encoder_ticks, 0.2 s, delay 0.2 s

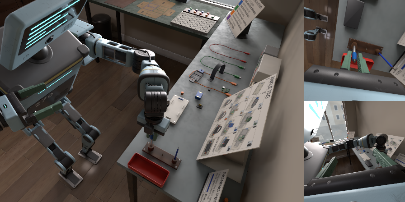R joints 80 37 3 144 -80 69 6, 345 -123 360, 26 96 -7, 96 -25 12, 110. L joints 121 12 -75 68 84 -103 149, 603 64 114, 0 -1 -100, 100 7 0, 19. Torso joints 337. Camera 798 -313 806, -32 58 -75, 85 53 5
2958,2471,2077,3681,1139,2831,2120,110,3426,2185,1197,2822,3001,873,3746,19,337

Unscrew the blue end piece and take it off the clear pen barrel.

2958,2471,2076,3681,1139,2831,2121,110,3431,2188,1188,2823,3008,879,3293,27,337
